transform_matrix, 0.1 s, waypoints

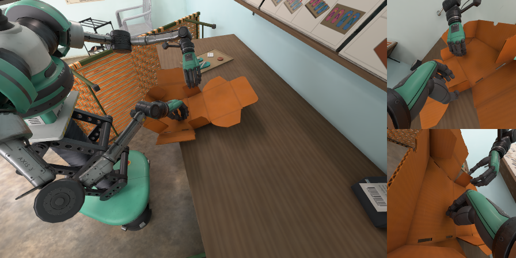R 503 -59 818, 41 -2 -91, 39 91 16, 0, tips 12 49 121, 21 44 123, 3 50 125, -12 51 122, -28 53 109. L 586 101 885, 8 -18 -98, 11 98 -17, 35, tips 15 -22 124, 21 -72 125, 4 -71 125, -13 -71 121, -28 -74 109. Base. Camera 476 -617 1369, 10 66 -75, 98 -20 -4
right matrix: -0.823 0.391 0.412 0.503 0.421 0.907 -0.018 -0.059 -0.380 0.158 -0.911 0.818; gripper: 0.000; thumb: 0.012 0.049 0.121; index: 0.021 0.044 0.123; middle: 0.003 0.050 0.125; ring: -0.012 0.051 0.122; little: -0.028 0.053 0.109
left matrix: -0.991 0.113 0.075 0.586 0.098 0.979 -0.176 0.101 -0.094 -0.167 -0.981 0.885; gripper: 0.035; thumb: 0.015 -0.022 0.124; index: 0.021 -0.072 0.125; middle: 0.004 -0.071 0.125; ring: -0.013 -0.071 0.121; little: -0.028 -0.074 0.109
base: 0.000 0.000 0.000

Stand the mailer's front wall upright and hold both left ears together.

right matrix: -0.831 0.391 0.396 0.504 0.417 0.908 -0.022 -0.061 -0.368 0.147 -0.918 0.804; thumb: 0.021 0.079 0.102; index: 0.019 0.029 0.114; middle: 0.005 0.039 0.119; little: -0.027 0.053 0.110
left matrix: -0.992 0.098 0.077 0.586 0.084 0.982 -0.170 0.100 -0.092 -0.162 -0.982 0.877; gripper: 0.031; thumb: 0.015 -0.025 0.124; index: 0.021 -0.070 0.125; ring: -0.013 -0.070 0.122; little: -0.028 -0.072 0.109
